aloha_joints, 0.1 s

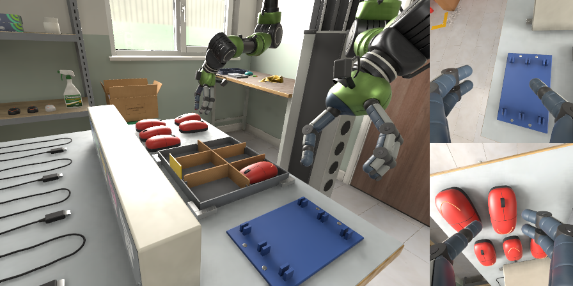R joints -22 -16 104 -38 -94 -59, 380 -182 85, 24 4 -97, 9 99 7, 54, tips 0 -36 145, 12 36 147, -12 36 146. L joints 39 -9 107 38 -88 40, 470 425 173, 58 30 -76, 10 -95 -30, 79, tips 0 49 146, 12 -48 146, -12 -48 147. Torso joints 764. Camera 792 585 333, -49 -77 -41, -85 52 4
[0.679, -0.151, 1.873, 0.662, -1.534, 0.704, 0.63, 0.000, 0.049, 0.146, 0.012, -0.048, 0.146, -0.012, -0.048, 0.147, -0.376, -0.286, 1.823, -0.658, -1.649, -1.026, 0.43, 0.000, -0.036, 0.145, 0.012, 0.036, 0.147, -0.012, 0.036, 0.146, 0.764]

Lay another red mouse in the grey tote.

[0.679, -0.151, 1.873, 0.662, -1.534, 0.704, 0.63, 0.000, 0.049, 0.146, 0.012, -0.048, 0.147, -0.012, -0.048, 0.147, -0.307, -0.075, 1.576, -0.617, -1.756, -1.208, 0.47, 0.000, -0.039, 0.145, 0.012, 0.037, 0.147, -0.012, 0.037, 0.147, 0.764]
